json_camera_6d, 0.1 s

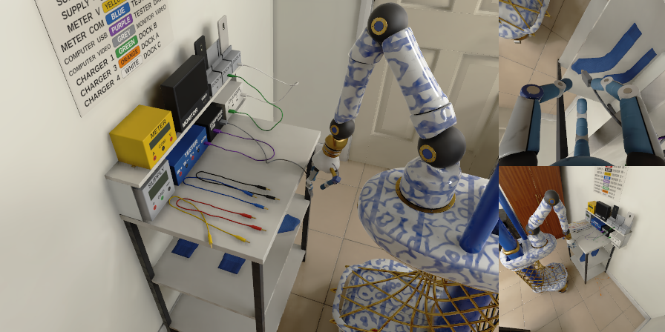R 228 59 1388, -21 70 68, -93 -36 9, 34, tips 0 -25 146, 22 12 147, -21 12 146. Base. Camera 1749, -4 -74 -67
{"arm": {"position": [0.228, 0.059, 1.388], "rotation": [-0.308, 0.615, -0.726, -0.929, -0.360, 0.089], "gripper": 0.034, "thumb": [0.000, -0.025, 0.146], "index": [0.022, 0.012, 0.147], "middle": [-0.021, 0.012, 0.146]}, "base": [0.000, 0.000, 0.000]}

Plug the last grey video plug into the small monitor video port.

{"arm": {"position": [0.227, 0.062, 1.389], "rotation": [-0.309, 0.605, -0.734, -0.924, -0.372, 0.083], "gripper": 0.034, "thumb": [0.000, -0.025, 0.146], "index": [0.022, 0.012, 0.147], "middle": [-0.021, 0.012, 0.146]}, "base": [0.000, 0.000, 0.000]}
